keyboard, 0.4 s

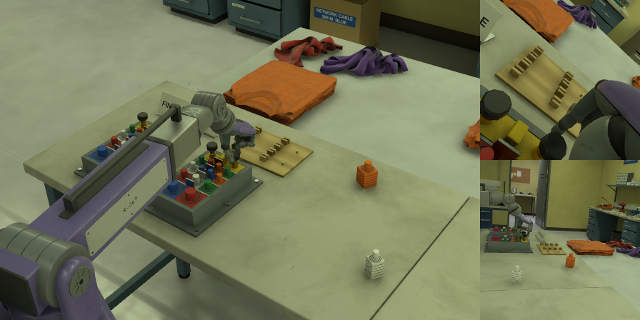R -43 1016 1464, -1 100 -1, 62 2 79, 8, tips 10 28 123, 19 67 123, 6 36 81, -8 30 75, -18 32 65. Base. Camera 1115, -2 58 82, 100 3 0

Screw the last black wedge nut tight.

> z6 thumb -2 -16 2 index -2 15 2
